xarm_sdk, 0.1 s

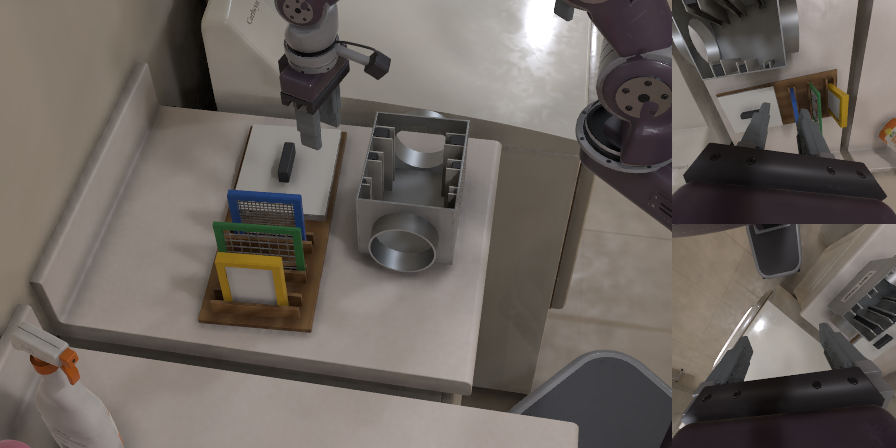R 287 16 324, 0 0 -100, 0 100 0, 94. L 378 431 256, -1 -1 -100, -38 93 0, 39. Base. Camera -406 953 1174, 53 -36 -77, -61 -79 -5
right.set_servo_cartesian([286.5, 15.8, 324.2, -179.9, 0.0, -180.0])
right.set_gripper_position(850)
left.set_servo_cartesian([378.4, 431.5, 255.7, -179.8, -0.9, -157.7])
left.set_gripper_position(355)
base.move(0.0, 0.0, 0.0)

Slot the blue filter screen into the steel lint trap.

right.set_servo_cartesian([286.3, 15.4, 324.2, -180.0, 0.0, -180.0])
left.set_servo_cartesian([403.2, 466.8, 227.3, -180.3, -0.4, -149.2])
base.move(0.1, 0.1, 0.0)
